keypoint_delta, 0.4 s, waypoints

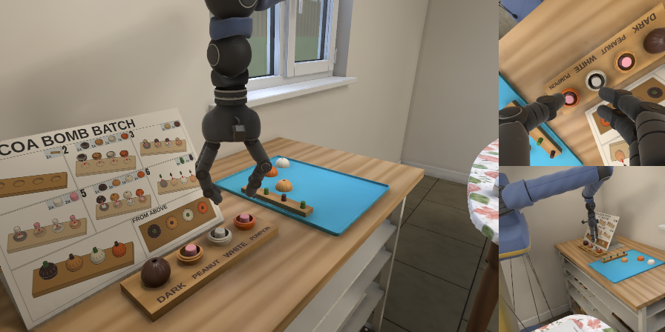R -37 284 578, -1 100 1, -98 -1 -17, 49, tips 0 -36 177, 15 34 178, -15 35 178. Base. Camera 415, -1 37 93, 100 1 0

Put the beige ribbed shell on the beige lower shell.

R586500641507500495497501506t500500500i500500500m500500500 B500500500
